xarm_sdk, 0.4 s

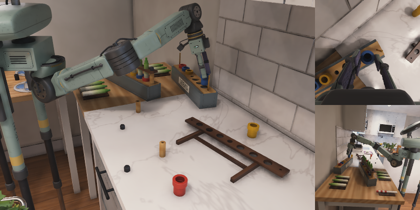R 845 80 143, 30 -9 -95, -28 -96 0, 37. Base. Camera 606 -991 512, 3 90 -44, 100 -3 1
arm.set_servo_cartesian([844.9, 79.6, 143.2, -179.9, -17.9, -16.5])
arm.set_gripper_position(264)
base.move(0.0, 0.0, 0.0)

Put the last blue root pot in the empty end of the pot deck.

arm.set_servo_cartesian([844.6, 79.7, 137.2, -180.0, -17.8, -16.6])
arm.set_gripper_position(226)
base.move(-0.2, 0.0, 0.0)
